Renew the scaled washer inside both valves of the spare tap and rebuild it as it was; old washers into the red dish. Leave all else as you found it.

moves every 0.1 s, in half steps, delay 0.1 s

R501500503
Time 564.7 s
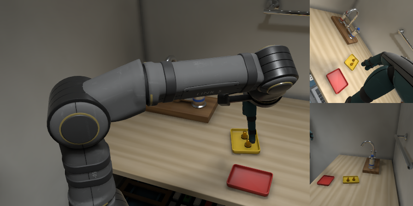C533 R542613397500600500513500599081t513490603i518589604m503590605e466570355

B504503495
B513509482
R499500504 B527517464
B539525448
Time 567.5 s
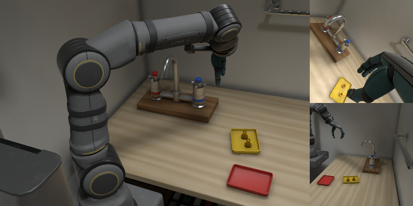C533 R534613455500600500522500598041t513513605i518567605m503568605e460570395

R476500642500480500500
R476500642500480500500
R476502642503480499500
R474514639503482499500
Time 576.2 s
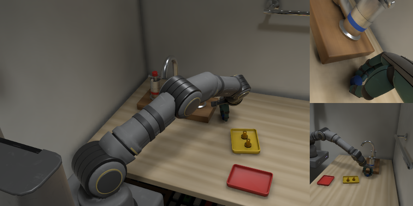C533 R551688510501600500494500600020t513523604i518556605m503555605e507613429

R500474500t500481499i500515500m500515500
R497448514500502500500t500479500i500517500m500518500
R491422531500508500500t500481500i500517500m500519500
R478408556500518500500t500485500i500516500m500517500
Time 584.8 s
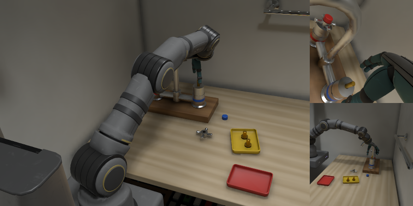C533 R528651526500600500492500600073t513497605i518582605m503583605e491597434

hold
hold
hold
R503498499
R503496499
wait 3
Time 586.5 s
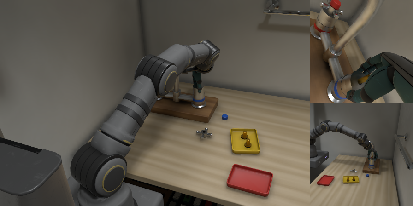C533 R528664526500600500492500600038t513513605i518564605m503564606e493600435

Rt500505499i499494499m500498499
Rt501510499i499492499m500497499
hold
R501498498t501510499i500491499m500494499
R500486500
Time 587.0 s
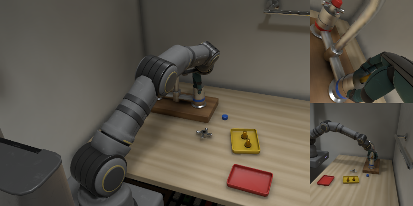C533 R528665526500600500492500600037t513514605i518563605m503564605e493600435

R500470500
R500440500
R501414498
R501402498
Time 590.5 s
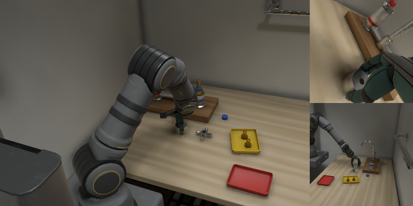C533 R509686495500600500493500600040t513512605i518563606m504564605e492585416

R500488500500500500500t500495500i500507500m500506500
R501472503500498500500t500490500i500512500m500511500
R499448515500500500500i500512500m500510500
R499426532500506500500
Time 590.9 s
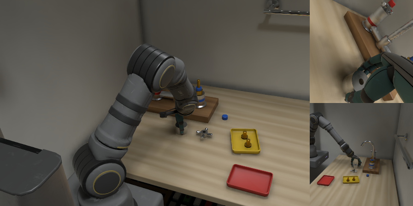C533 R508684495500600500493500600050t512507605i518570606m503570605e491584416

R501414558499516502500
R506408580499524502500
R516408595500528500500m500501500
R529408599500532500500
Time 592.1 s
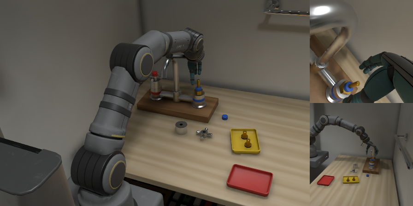C533 R526652525500600499531501595064t512501605i518578606m503577605e480590435

hold
hold
hold
hold
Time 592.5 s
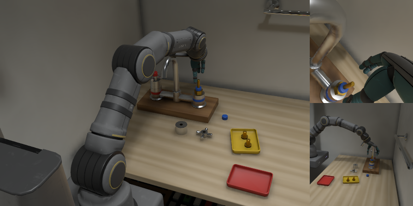C533 R528651526500600500533500594064t512501605i518578606m503577605e480591435

R505520498t500504500i500496500m500494500
R508544494t500510500i500490500m500489500
R508568494t500511500i500490500m500488500
R506578496t500510500i500491500m500495500
R501572498t500503500i500496500m500497500
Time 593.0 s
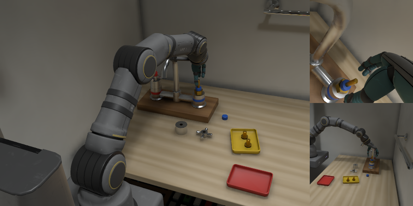C533 R529656526500600501533500594049t513508605i518570606m503569605e481592436

R500554500t500503500i500497500
R501534498i500497500m500497500
Rt500501500i500499500m500499500
Rt500501500
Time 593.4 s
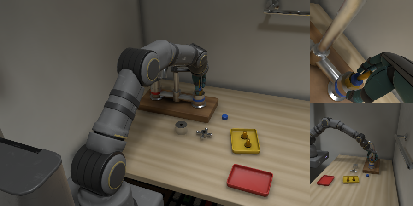C533 R529666525500600500533500594040t513513605i518565606m503566605e483594437

hold
R500500500
hold
Rt500503500i500496500m500497500
Rt500509500i500491500m500491500
Rt500512500i500486500m500488500
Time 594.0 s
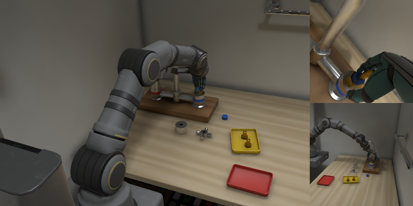C533 R529667525500600500533500594038t513514605i518564606m503565605e483594437

Rt500512500i500493500m500488500
Rt501509497i499491497m500499499
Rt503527488i499479491m500496496
Rt506542475i498468484m501490493
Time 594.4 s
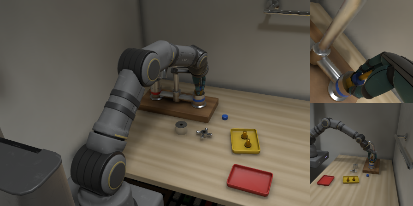C533 R529667525500600501533499594023t512522605i518559607m503555606e483594437

Rt506536480i498472487m500490495
Rt506533484i497472489m500490497
Ri497472488
Rt507536480i496469486m501489496
Rm501490496
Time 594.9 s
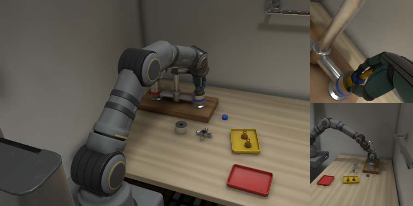C533 R529667525500600501533499594019t512524604i520558606m503553604e483594437

Rt506535482i497470487m501491496
hold
Rt506533484i497472488
Rm501492497
R498496499t507537480i496469486m501490496
Rt508541475i496466483m501488495
Rt509544471i496464481m501486494
Ri497464480
hold
R498496499i497463480
hold
R498496499500492500500
R498496499500476500500
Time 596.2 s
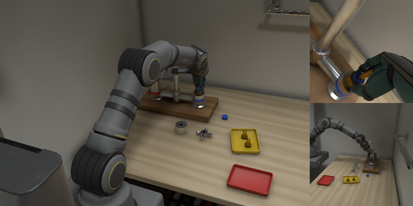C533 R529667525500600501533499594019t512524604i519558606m504554604e483594437

R500496500499462502500t509543472i497464481m500487494
R499496502499450502500
R497496501499446502500t507542473m500488494
R497496501500444500500
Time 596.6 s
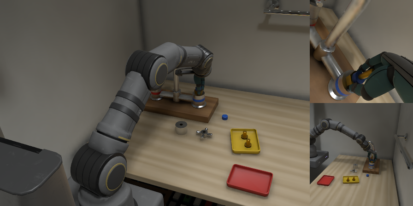C533 R530667525500600500515500599018t516524604i518558606m503552604e487596436

R496496501500444500500t504541474i498465482m501491495
R496496501500444500500t502541475
R496496501500444500500
R494496500500444500500
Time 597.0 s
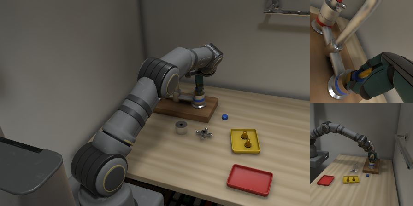C533 R530667526501600500486500599016t522525603i517558606m503550603e494602436

R492496499499452502500t496540475m501494497
R492496499499466502500
Rt492539476
Rt491538477m501496498
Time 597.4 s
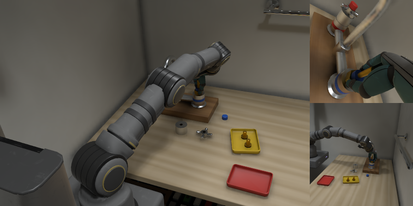C533 R531667526500600500464500593015t524526603i516558606m504548603e498611438

hold
Rt490538478i500466483
R491496497t490537478
Rt489537478
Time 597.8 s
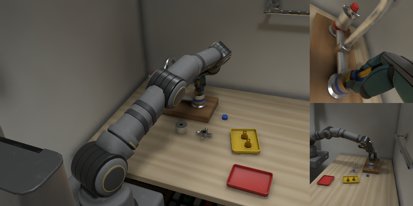C533 R530667526500600500462500593016t522526603i517559606m504549603e498612439

hold
Rm501491496
Rt508534483i496470486m500488495
Rt515535481i496471485m500486494
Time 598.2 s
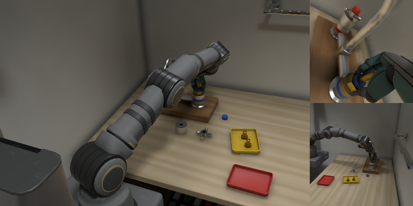C533 R528667526499600500461500592013t497529600i520554605m504554604e498612439

Rt519533483
Ri496473486
Rt520532483m500487494
Rt520532483i496473486
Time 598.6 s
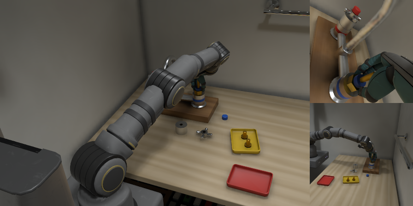C533 R528667526499600500461499592013t498528601i520554605m504554604e498612439

R501498498500500500500t521533484
hold
Rt520534482i496471485m500488495
hold
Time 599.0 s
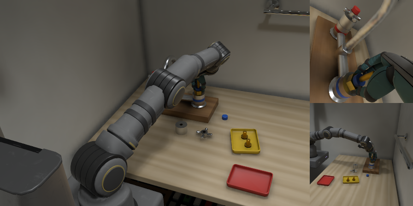C533 R529667526499600501461499592015t501527602i520555605m504554604e498612439

R501498498500500500500t521535480m500489495
hold
hold
Rt520536479
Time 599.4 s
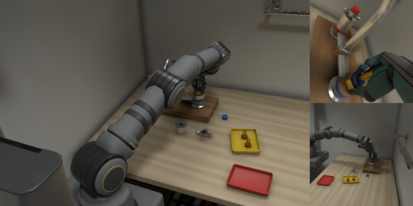C533 R529667526499600501461499592016t505526603i520556606m503553604e498612439

hold
Ri497469484m501491496
hold
hold
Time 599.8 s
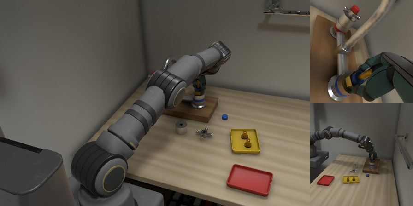C533 R530667526500600501461499592017t510525603i519557606m503551604e498612439

R494498498500502500500t508521492i499482494m500497498
R495498496498504499500t497500500i501499500m500501500
Rt497499500i501500500m500502500
Rt498499500i501501500m500502500
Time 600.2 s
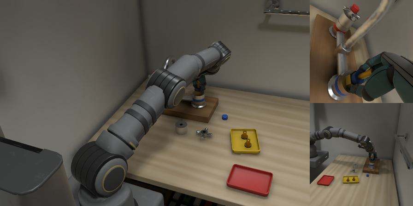C533 R530667526500600500462500593019t510524604i518559606m503552604e498612439

R499500497500502500500t500499500i501501500m500502500
Rt500498500i501502500m500502500
Rt502491499i500507499m500509500
R494498500500504500500t503491500i499506499m501512501
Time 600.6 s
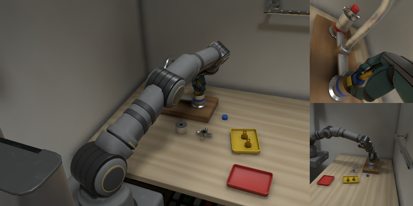C533 R529667526500600500463500593024t509521604i519561606m502555604e498611439

R466496501500516500500t503494500i499503499
R440494502500532500500t502498501i499499500m501503501
R453494513500546500500
R491496525500552500500m500498500
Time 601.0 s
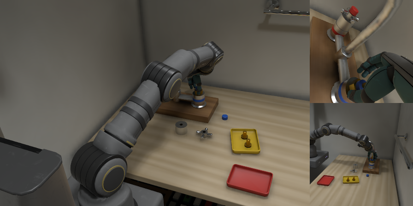C533 R524666526500600500472500596038t512514604i518565605m503566605e496605437

R543498523500550500500
R574500513500544500500m500499500
R578500489500530500500t500501500
R569498471
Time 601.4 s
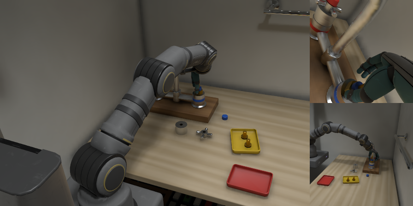C533 R529666529500600500498500600042t517510605i518564605m503564605e492602438

R531500460t496507499
R491498454t499503500
R451498466
R426498482
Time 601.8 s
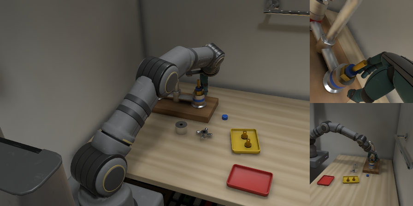C533 R533666524500600500502500600036t512515604i518564605m503564605e493601435

R419500508
R427500525i501492500
R466500537i500494499m501493499
R510500544i500498500m501494499
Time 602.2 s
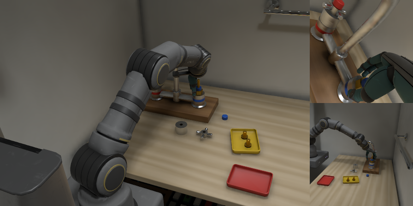C533 R522666524500600500502500600037t512515605i518564606m503566605e489594433

R552500533m500499500
R575500516i500501500
R578500489
R570500470
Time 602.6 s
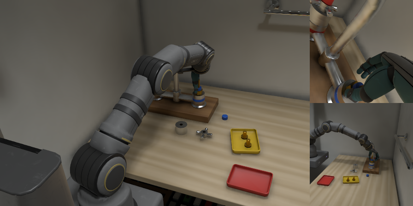C533 R528666529500600499502501600040t518511605i518563605m503563605e490601438

R535500459t494506499
R492500457
R451498466t500501500
R424498482
